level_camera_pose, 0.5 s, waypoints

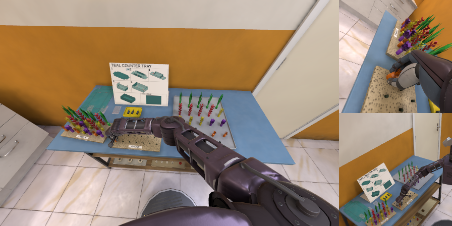R -319 607 309, 0 100 0, -92 0 40, 11, tips 13 27 104, 20 51 106, 5 50 105, -8 36 47, -18 35 43. Base. Head -12 50. Camera 647, 0 77 64, 100 0 0
R420652327500600500408500540011t500500500i500500500m500500500r500500500l500500500 B500500500 E500500

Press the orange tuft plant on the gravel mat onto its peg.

R420644327500600500408500540026t500496500i500507500m500507500r500498506l501498507
